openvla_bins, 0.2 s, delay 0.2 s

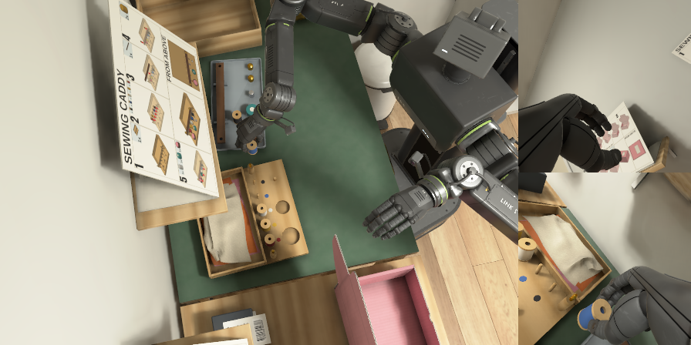R -22 -79 1454, 4 35 93, -89 44 -13, 20, tips 14 22 104, 19 55 106, 5 54 105, -9 36 47, -18 35 43. L 221 100 989, -69 62 38, 49 2 87, 26, tips 13 -20 104, 18 -59 105, 4 -59 105, -11 -60 102, -23 -61 92. Base. Camera 1458, -4 -36 -93

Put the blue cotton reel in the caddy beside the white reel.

131 153 120 129 125 122 14 128 128 128 128 128 128 128 128 128 128 128 128 128 128 128 128 128 128 128 128 128 82 128 128 128 128 128 128 128 128 128 128 128 128 128 128 128 128 128 128
